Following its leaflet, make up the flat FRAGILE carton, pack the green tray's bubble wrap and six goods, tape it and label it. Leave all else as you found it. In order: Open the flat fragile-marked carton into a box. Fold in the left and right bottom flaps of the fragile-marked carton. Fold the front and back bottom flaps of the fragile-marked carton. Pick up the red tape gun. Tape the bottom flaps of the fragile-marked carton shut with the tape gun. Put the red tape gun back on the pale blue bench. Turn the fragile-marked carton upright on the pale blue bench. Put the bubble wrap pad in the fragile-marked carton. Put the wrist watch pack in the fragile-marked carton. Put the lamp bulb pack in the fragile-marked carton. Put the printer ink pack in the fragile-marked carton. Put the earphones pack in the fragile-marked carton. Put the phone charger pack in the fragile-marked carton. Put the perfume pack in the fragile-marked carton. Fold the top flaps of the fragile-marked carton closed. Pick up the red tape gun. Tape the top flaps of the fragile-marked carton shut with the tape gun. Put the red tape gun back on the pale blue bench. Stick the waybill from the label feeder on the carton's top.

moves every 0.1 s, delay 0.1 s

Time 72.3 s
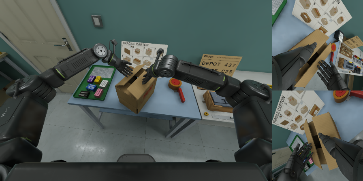C552 R497592352409522534534588534025t547587562i522620582m503630584r485622582l467603571e594570293 L494592358593521469500417445024t547413562i523380581m504373587r488376579l467397572e406569299 E500552

R495518504e493522497 L508521495r495505506
R497511502e496515497 L505513496m501499500r494506507
Rm499500500
Rm499501499r499501499 Lr493503502
Lm499499499r493502502
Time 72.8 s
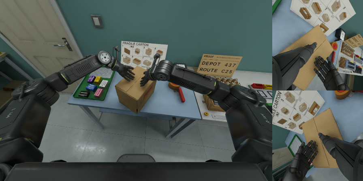C552 R495598353409522534534588534024t547587562i522620582m504628587r487621583l467603571e591576292 L497599356593520468499416445025t547413562i523380581m504371586r488381585l467397572e407572298 E500552

Lm498500500r493501500
R500497500m499500499r498499500 L500498500m498501500
R500474500r497499500 L500475500m498501501r494499499
R502448500501499501500m499501498r497501498 L499451500500501500500m498499499r496497497
R509440496505495496500m499501499 L492441497505504501500m500499499r497496495
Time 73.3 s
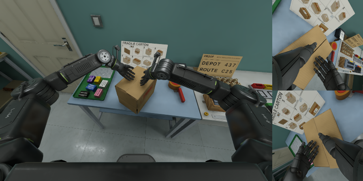C552 R495595353408521534533588534024t547587562i522620582m504628586r485620583l467603571e591575292 L497595355593520468499416446025t547413562i523380581m503372586r482383587l467397572e407571297 E500552

R517447492510491490500m500501499r501501499e514467500 L485447493511509502500r498497495
R528468489517485482500 L475466488520516504500r498496495
R537487487523480476500 L467485485528522506500r503496496
R543502486526476472500m500500501 L461499484533526507500r505497497e476498484
R545510487527473471500 L459505483536528508500r505500499
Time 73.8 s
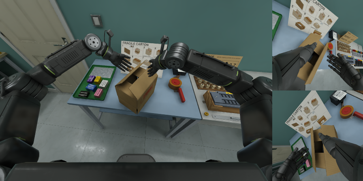C552 R504580350409534524542572556025t547587562i522620582m503629585r485621582l467603571e597564291 L488580352585533458492430429025t547413562i523380581m503371586r482379583l467397572e402564296 E500552

R545515488527471473500 L458508481536529508500r502500499
R544519489526469475500 L457510480536529509500
R544522490525466477500 L457512480536530509500r500499499
R543525492524464478500 L456514480536530509500
R543527494523462480500 L456516480536530508500
